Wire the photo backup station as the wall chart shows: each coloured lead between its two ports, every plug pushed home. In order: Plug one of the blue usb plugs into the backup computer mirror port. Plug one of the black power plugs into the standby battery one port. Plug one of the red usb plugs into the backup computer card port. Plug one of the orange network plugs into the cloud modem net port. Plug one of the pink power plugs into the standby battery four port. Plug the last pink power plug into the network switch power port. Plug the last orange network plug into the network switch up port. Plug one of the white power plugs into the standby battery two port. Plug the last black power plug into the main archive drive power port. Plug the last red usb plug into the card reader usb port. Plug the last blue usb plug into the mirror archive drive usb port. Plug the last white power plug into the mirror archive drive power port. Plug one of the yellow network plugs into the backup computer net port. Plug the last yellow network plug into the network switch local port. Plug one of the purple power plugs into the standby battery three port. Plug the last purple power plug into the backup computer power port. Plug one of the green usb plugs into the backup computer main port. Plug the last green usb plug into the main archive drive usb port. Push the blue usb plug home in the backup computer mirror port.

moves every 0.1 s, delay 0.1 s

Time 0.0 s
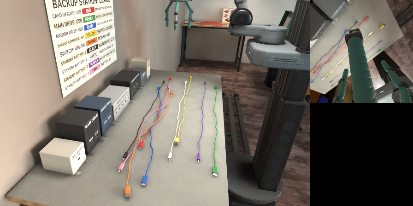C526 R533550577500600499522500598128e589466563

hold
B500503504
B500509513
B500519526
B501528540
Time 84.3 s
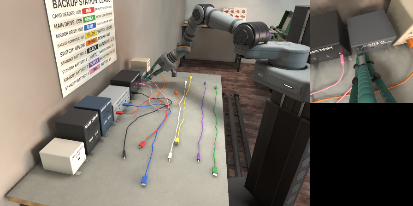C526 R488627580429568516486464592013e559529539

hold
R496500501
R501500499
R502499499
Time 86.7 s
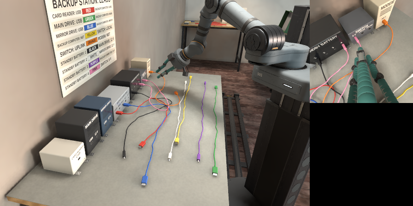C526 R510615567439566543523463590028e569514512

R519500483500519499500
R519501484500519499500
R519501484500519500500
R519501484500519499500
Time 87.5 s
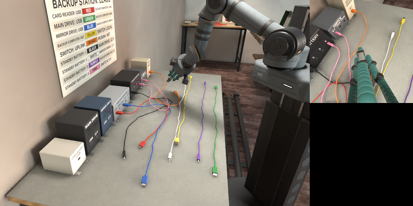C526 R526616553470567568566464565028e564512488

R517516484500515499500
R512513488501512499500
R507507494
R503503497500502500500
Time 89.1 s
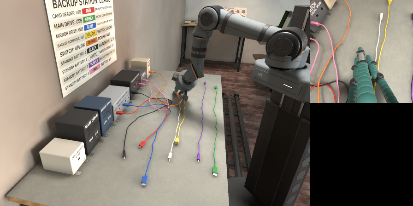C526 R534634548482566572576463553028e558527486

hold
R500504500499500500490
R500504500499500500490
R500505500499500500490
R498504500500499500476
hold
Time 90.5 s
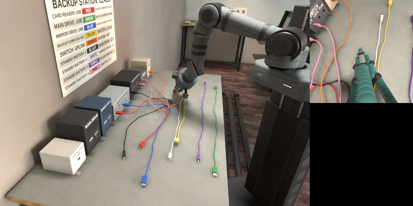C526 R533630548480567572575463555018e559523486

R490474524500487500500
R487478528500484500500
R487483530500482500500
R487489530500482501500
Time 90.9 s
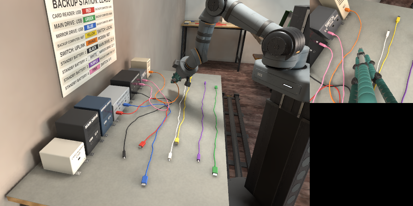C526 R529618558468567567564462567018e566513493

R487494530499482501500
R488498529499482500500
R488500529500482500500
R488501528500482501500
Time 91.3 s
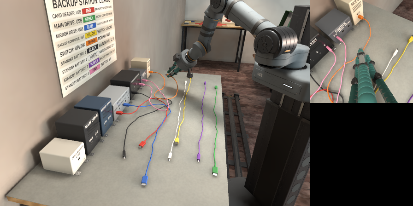C526 R524615570452567557544463582018e572513505

R487501527500481501500
R487501527499481501500
R488500528499482501500
R488499529499482501500
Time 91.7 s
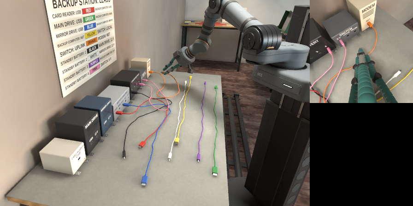C526 R518615583439567542521462590018e574515523

R487499529500482501500
R485500528500484500500
R481503524500488500500
R478506519500492501500
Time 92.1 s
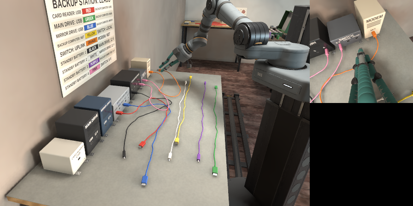C526 R513615595430567525498463593018e575518543

R478508511500495501500
R482508505
R488505502
R494502501
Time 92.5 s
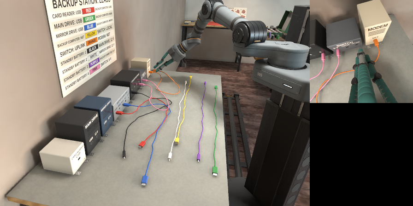C526 R504618601429567519489463592018e572524550

hold
hold
hold
R496508497500499500500
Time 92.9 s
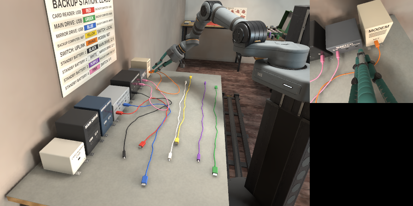C526 R503618601428567519490463592018e571525550

R492516495500498500500
R490518496
R491515498
R493510498
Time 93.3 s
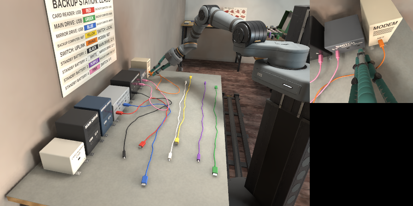C526 R500625600428567517488463592018e569530551

R493505499
R493502501
R494500502
R495500502
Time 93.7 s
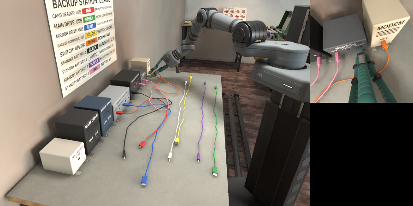C526 R497627600428567518488463592018e567533551

R494500501
R493500501
R490499502
R487500502
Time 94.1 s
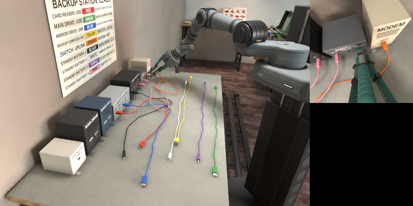C526 R496627600429568518488464592018e566534551

R484500503
hold
hold
R491500501502499503500
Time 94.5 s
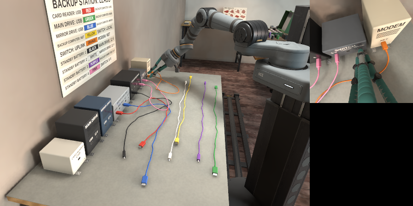C526 R496627600430569517488464593018e566534552

R497499500
R499499499499499502500
R500499499496498501500
R499500500
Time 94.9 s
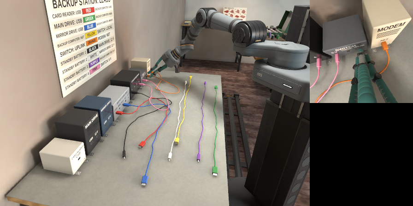C526 R495626600428568516488465593018e567533551

R497501501
R494500500
R493499501500500500500
R490500502
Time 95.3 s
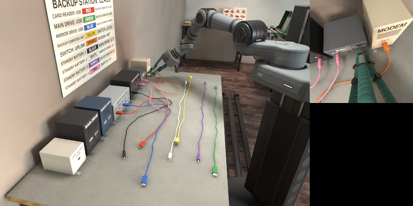C526 R495627600428568514487467593018e567534553

R488500503
R487500503
hold
hold
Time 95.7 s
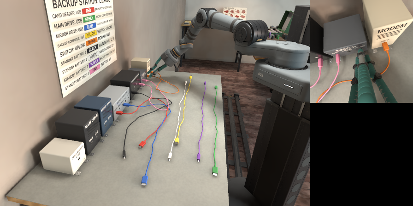C526 R495627600429569513486467594018e566534554

R492500501
R498500500e501504496
R504499499e504502496
R510497498
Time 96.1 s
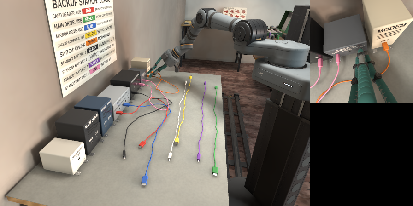C526 R495627600428568514487467593018e567534553

R516490499502500500500
R516482502505500499500
R511483502505500498500
R508486503504500498500
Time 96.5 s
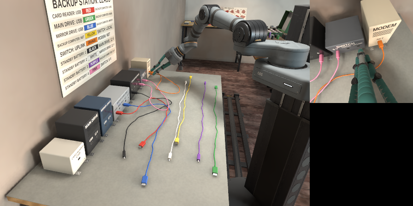C526 R501622600428567517487462591018e570530551

R505491502
R503496502501500500500
R501499501
hold
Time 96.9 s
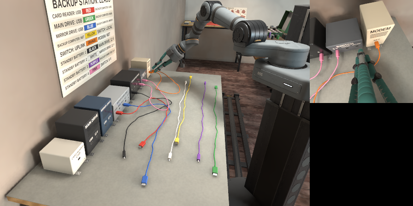C526 R503618601429567520486459590018e571525549

hold
R496508498
R493516496500500501500
R491518495
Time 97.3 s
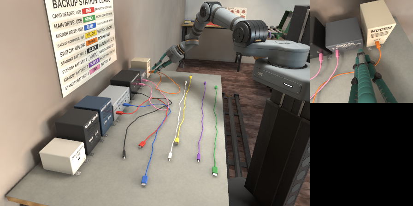C526 R502620600429567519486459590018e570526549

R491515496
R492510498
R493506500
R494502501
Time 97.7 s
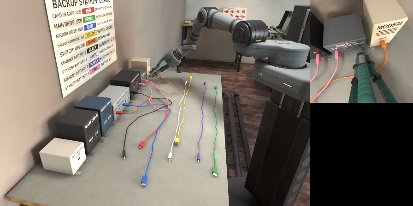C526 R498626599428567520487459590018e568533549

R494501501
R494500501
R493500501
R493499502
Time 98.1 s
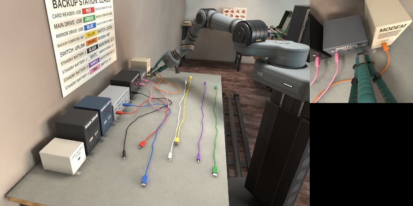C526 R495627600428567520487459590018e566534549

R492499502
R490499502
R487499503
hold
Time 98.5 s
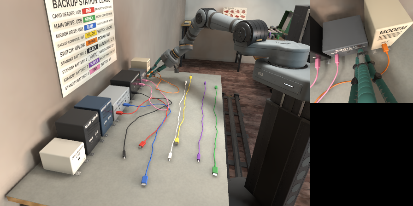C526 R494626600429568519486460591018e565534550

hold
R492500501
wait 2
R490500502
R488500503
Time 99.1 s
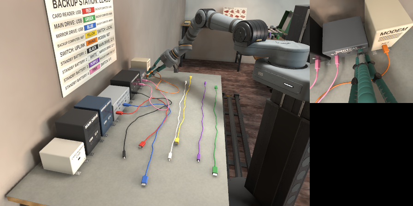C526 R493627600429568519486460591018e565535550

R488500503
hold
hold
hold
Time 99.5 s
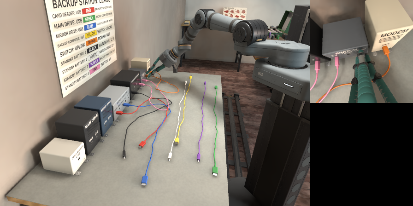C526 R492627601429568519486460591018e564535550

R497500500
R501500499
R502500499
hold
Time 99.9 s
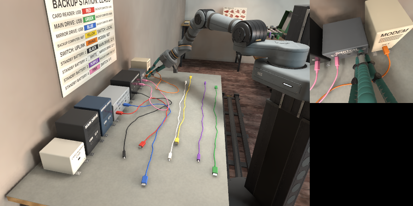C526 R492627601428567520487459590018e565535550

hold
R502499499500500500510
R502500499500500500508
hold
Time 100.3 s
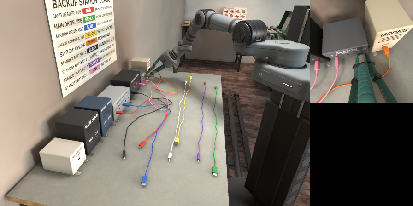C526 R493627601428567520487459590021e565535549

hold
R499500500
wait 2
R509490498
R520480495
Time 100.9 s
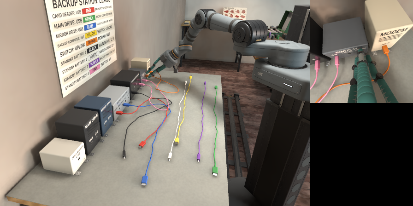C526 R493627600428567520487459590026e565535549

R527476494500502500500
R528479493499505500500
R527486492498509500500
R528492490498514500500
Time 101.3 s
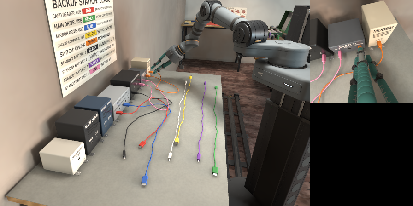C526 R503618598429566523490459591027e570524546

R529496489498517500500
R530498489498518501500
R530499490498519501500e509494464
R531500489499520500500
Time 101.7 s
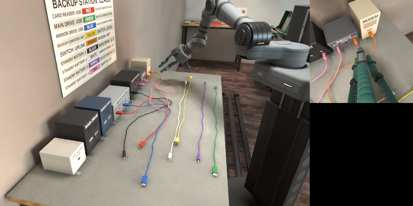C526 R515615593435566537512462591026e574518535

R532500487499520500500
R533500487500520499500
R533500489500520499500
R532500489500520499500
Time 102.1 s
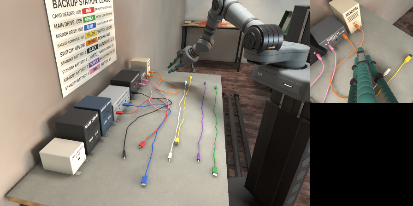C526 R529615588447566553538463585027e578516519

R528501493500520499500
R522501498500520499500
R517501503500520500500
R514502505499520500500
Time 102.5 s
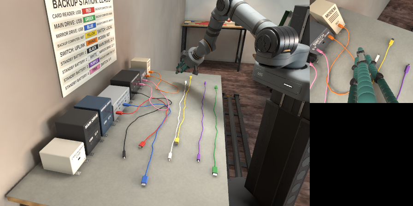C526 R540614585464566566560463570027e579516508

R512502506499520499500
R511502506500520499500
R512505507500520499500
R512509508500520499500
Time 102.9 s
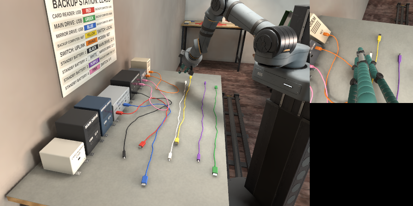C526 R545615587484567573578464551026e572516506

R512514509500519500500
R511516509500518500500
R509514507500515499500
R506510505500512499500
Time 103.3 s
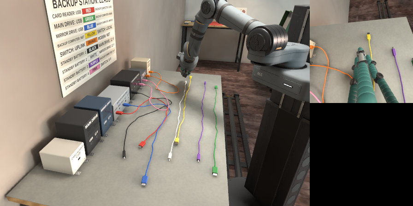C526 R550620591505567574589464527026e563520512

R504505502
R502502501
hold
hold
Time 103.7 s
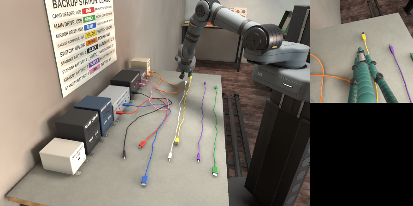C526 R552623592513567573591463518027e559523514

hold
hold
R499511499500501500500
R498521498
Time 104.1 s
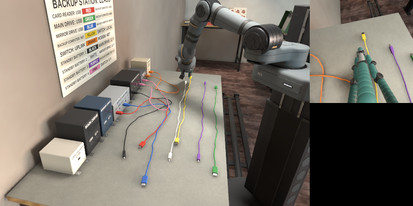C526 R552623593513567573591463518026e559523514

R498523498500501500500
R498518499
R500513499
R500509499
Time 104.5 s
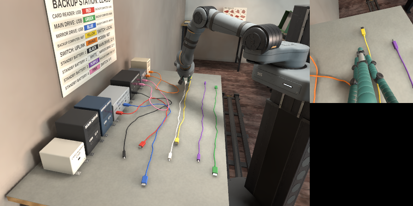C526 R552632592515567573591463516026e557530516

R500505500
R499502500500500501500
hold
hold
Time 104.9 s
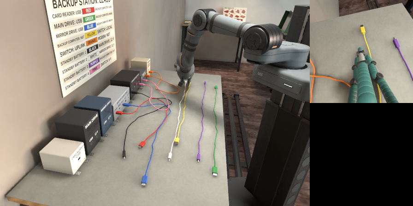C526 R552634592514567573591463516026e557532516

R499503500500500500474
R499504500
hold
R499504501
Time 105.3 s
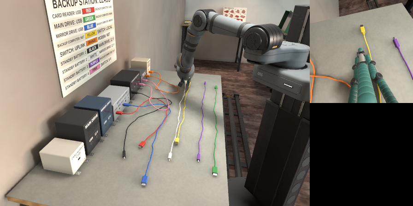C526 R552634591514567573591463516019e557533516

hold
hold
R499489500500499500500
R498476498500498500500
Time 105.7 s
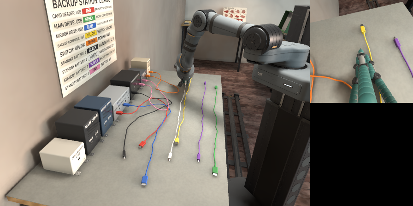C526 R552634592514567573592463516014e557533516

R493471493500494500500
R488474489500490500500
R482478485500486500500
R479482482500484500500
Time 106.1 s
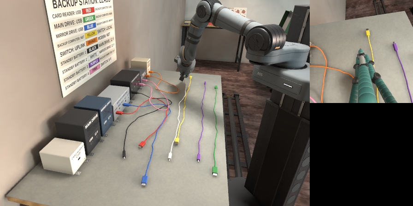C526 R548623588505567574589463527013e560523511

R478484480500483500500
R478486480500482500500
R477490481500482500500
R477495481500482500500e514496485
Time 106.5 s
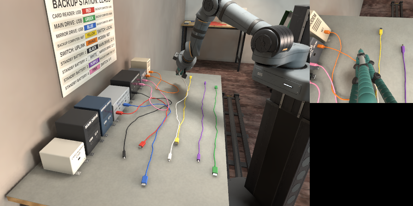C526 R538616580486567573579463549013e564516504

R477498480500481500500
R478499480500481500500
R478500480499482500500
R477500480499482500500
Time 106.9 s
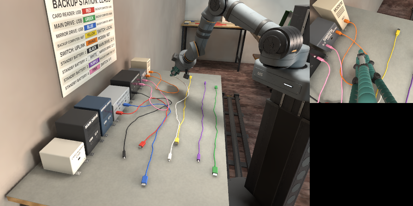C526 R528615571467567567562463569013e569515498

R477500480500482500500
R478500480500481501500
R479500480500481501500
R479501480499481500500
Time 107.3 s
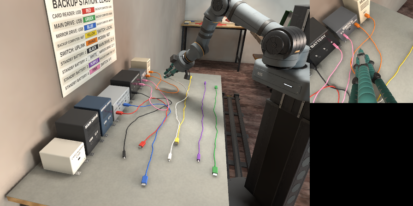C526 R518615562450567555542462583013e572515497

R479501481499481500500
R479500480499482501500
R477499478500481501500
R477499478500481500500
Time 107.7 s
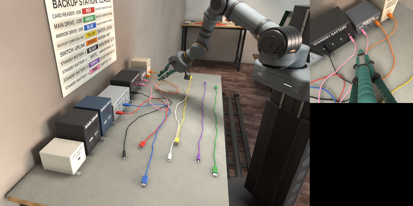C526 R509615554437567540518463591013e572514500

R476500479500482500500
R475501480499483501500
R474504485499486501500
R473507492500490501500
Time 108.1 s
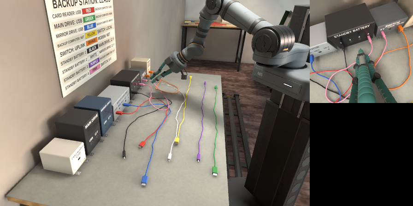C526 R499615545429567522494463593013e568514504

R475508499
R481508502500498500500
R489505502
R496502501
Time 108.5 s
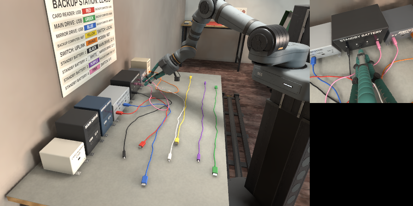C526 R489619544427567517487463592013e561518507

hold
R500500500
hold
hold
R497507498
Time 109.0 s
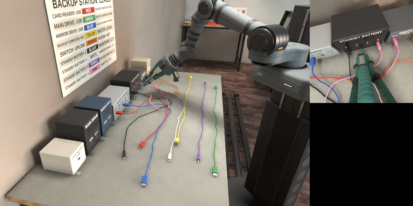C526 R489619544427567517487463592013e561519507

R494515496500500499500
R491517496
R491514497
R492509498
